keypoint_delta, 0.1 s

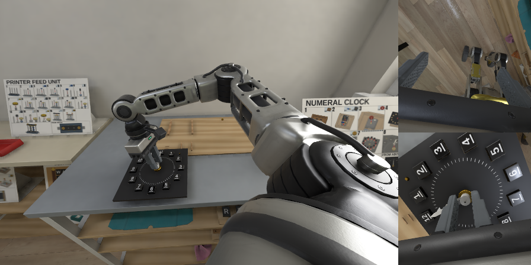R -152 352 326, 20 98 -4, -22 0 -98, 22. L -425 110 -87, 0 100 0, 66 0 75, 110. Base. Head -49 34. Camera 427, 0 57 82, 100 0 0

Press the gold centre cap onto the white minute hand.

R500500500501500507498500493 L500500500 B500500500
